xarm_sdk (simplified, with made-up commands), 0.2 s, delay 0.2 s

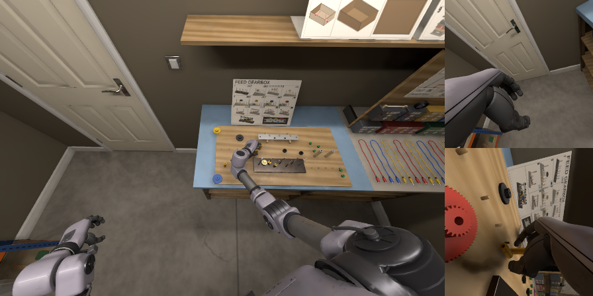R 485 -428 42, -27 -63 -73, 83 -54 16, 18, tips 15 23 125, 22 70 126, 5 44 75, -11 40 66, -27 37 60. L 441 389 206, 0 0 -100, -100 0 0, 44, tips 15 -18 124, 23 -76 126, 5 -76 125, -13 -76 122, -34 -77 109. Base. Head -29 62. Camera 216 -32 871, 41 -23 -88, -49 -87 0
right.set_servo_cartesian([484.6, -428.4, 41.6, 167.4, 41.6, 48.4])
right.set_gripper_position(163)
right.move_thumb(15.4, 23.2, 124.8)
right.move_index(22.5, 69.6, 125.6)
right.move_middle(5.0, 43.6, 74.7)
right.move_ring(-11.3, 40.2, 66.4)
right.move_little(-27.0, 37.3, 59.8)
left.set_servo_cartesian([440.6, 389.5, 206.4, 180.0, 0.2, -90.0])
left.set_gripper_position(387)
left.move_thumb(14.8, -17.5, 124.3)
left.move_index(23.1, -76.4, 125.6)
left.move_middle(5.0, -76.0, 125.2)
left.move_ring(-13.4, -76.2, 121.7)
left.move_little(-34.3, -76.9, 109.5)
base.move(0.0, 0.0, 0.0)
head.move(-29.3, 61.9)

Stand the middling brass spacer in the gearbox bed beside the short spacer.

right.set_servo_cartesian([484.0, -428.6, 27.2, 167.4, 41.5, 48.4])
right.set_gripper_position(168)
right.move_thumb(15.5, 23.2, 124.8)
right.move_index(22.7, 69.7, 125.7)
right.move_middle(5.0, 42.8, 74.2)
right.move_ring(-11.3, 39.4, 65.9)
right.move_little(-27.0, 37.3, 59.1)
left.set_servo_cartesian([440.6, 389.4, 206.4, 180.0, 0.2, -90.0])
left.set_gripper_position(389)
left.move_thumb(14.4, -16.9, 124.1)
left.move_index(23.5, -76.4, 125.7)
left.move_ring(-13.6, -76.0, 121.7)
left.move_little(-34.7, -76.6, 109.5)
base.move(0.0, -0.2, 0.0)
head.move(-29.2, 61.8)
